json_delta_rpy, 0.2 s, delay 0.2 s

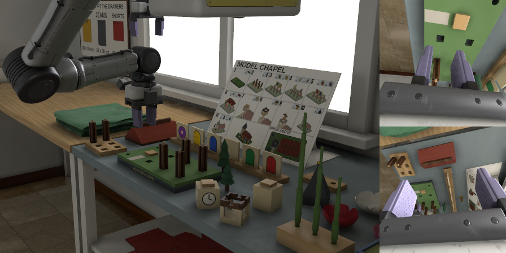R 640 -200 358, 0 0 -100, 0 -100 0, 94. L 298 31 137, 0 1 -100, -5 -100 -1, 31. Base. Camera -781 705 459, 76 -59 -26, -61 -79 1

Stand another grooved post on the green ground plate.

{"left": {"position": {"x": 47.9, "y": -1.7, "z": -1.2}, "rotation": {"roll": 0.0, "pitch": 0.0, "yaw": -1.7}}}
